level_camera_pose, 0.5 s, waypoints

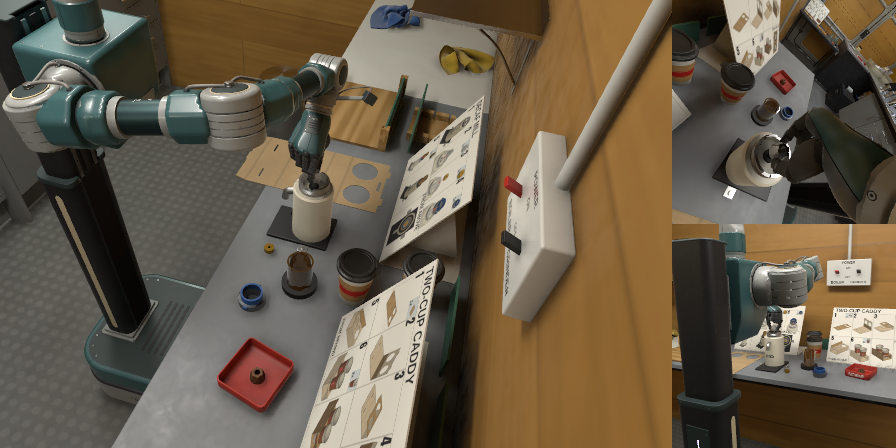R 10 720 844, -1 100 -1, -28 -1 -96, 14, tips 15 26 124, 15 64 125, 7 45 63, -10 43 56, -22 42 51. Base. Camera 912, 6 72 69, 100 -8 0
R502680461499600499472499404014t500500500i500500500m500500500r500500500l500500500 B500500500

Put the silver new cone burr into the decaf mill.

R502682461500600499472499404000t502518495i503483494
